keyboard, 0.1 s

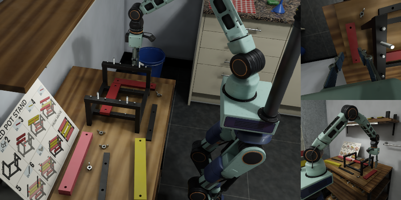R -26 934 1408, 0 100 0, -10 0 -100, 55. Base. Camera 1064, 3 64 77, 100 -5 0

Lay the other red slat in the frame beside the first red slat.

> f11 s3 e1
